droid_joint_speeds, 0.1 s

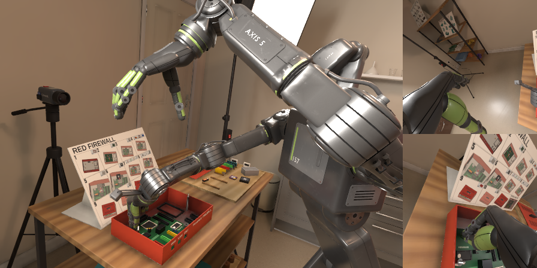R joints 62 6 -66 56 21 -104 110, 600 -133 51, 0 0 -100, 34 -94 0, 0, tips 14 42 125, 23 47 124, 7 50 125, -10 41 61, -21 40 56. L joints 111 24 -70 72 72 -98 45, 580 123 477, 0 0 -100, -100 0 0, 96, tips 15 12 123, 21 -106 124, 4 -106 125, -13 -107 122, -28 -104 102. Torso joints 442. Base. Camera 610 605 568, -26 -93 -25, -96 24 11

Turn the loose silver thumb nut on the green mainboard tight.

[-0.14, 0.79, -0.20, 1.15, 0.10, 0.95, -1.42, 1.00, 0.000, 0.000, 0.000, 0.000, 0.000, 0.000, -0.007, 0.009, 0.006, 0.000, 0.000, 0.000, 0.000, 0.000, 0.000, 0.00, 0.00, 0.00, -0.01, 0.00, 0.01, -0.01, 0.00, 0.000, 0.000, 0.000, 0.000, 0.000, 0.000, 0.000, 0.000, 0.000, 0.000, 0.000, 0.000, 0.000, 0.000, 0.000, 0.000, 0.000, 0.000, 0.00]
